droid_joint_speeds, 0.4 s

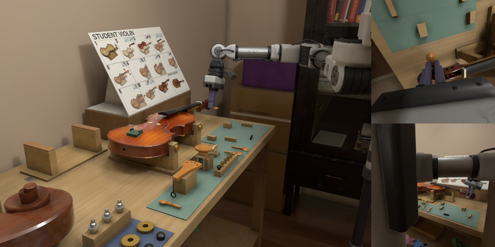R joints 74 92 -90 88 -74 84 20, 737 -230 73, 3 26 -97, 13 96 26, 9. Torso joints 628. Base. Camera 342 1081 464, 34 -88 -33, -93 -36 0

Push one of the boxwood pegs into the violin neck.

[-0.05, 0.00, 0.00, -0.07, 0.01, 0.02, -0.05, 0.78, 0.000, 0.000, 0.000, 0.000]
